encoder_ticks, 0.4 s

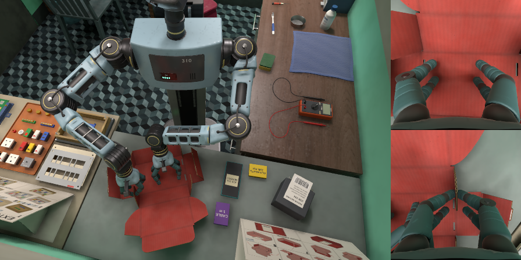R joints 71 49 -84 106 -114 75 -46, 501 -176 863, 23 6 -97, 24 -97 0, 0, tips 19 -7 131, 19 8 130, -19 21 131, -19 -21 131. L joints 68 3 -98 93 -138 93 20, 433 -50 826, 44 14 -89, 27 -96 -1, 69, tips 19 43 131, 19 -42 131, -19 -42 131, -19 43 131. Torso joints 686. Base. Camera 748 104 1834, -47 -4 -88, -3 100 -3
2855,2611,1087,3254,750,2898,1526,0,19,-7,131,19,8,130,-19,21,131,-19,-21,131,2827,2077,935,3102,479,3104,2272,69,19,43,131,19,-42,131,-19,-42,131,-19,43,131,686,0,0,2048

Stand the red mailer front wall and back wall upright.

2831,2669,1077,3343,691,2865,1574,0,19,3,126,19,-7,123,-19,22,131,-19,-21,130,2820,2051,919,3059,483,3109,2257,69,19,43,131,19,-42,131,-19,-43,131,-19,49,132,685,0,0,2048
